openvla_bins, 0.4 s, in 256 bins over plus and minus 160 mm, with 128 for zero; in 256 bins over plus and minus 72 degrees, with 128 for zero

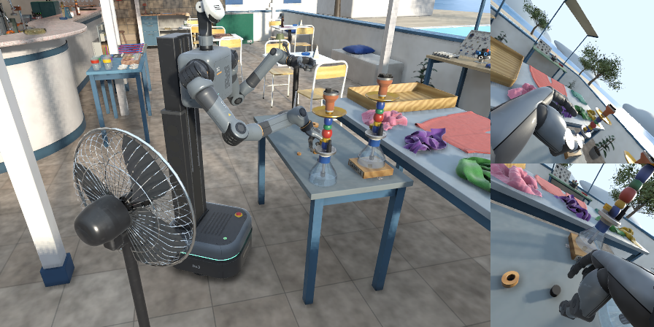R 364 -69 1714, 7 83 55, 97 8 -24, 28, tips 17 16 124, 26 77 125, 6 44 75, -13 40 67. L 342 -522 1857, 13 60 -79, -99 7 -11, 21, tips 16 -20 124, 26 -72 125, 6 -43 74, -13 -40 66. Base. Camera 1492, -1 -89 -45

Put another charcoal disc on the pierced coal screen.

137 135 134 126 127 132 74 128 128 128 128 128 128 128 128 128 128 128 128 128 127 129 127 127 128 56 128 128 128 128 128 128 128 128 128 128 128 128 128 128 128
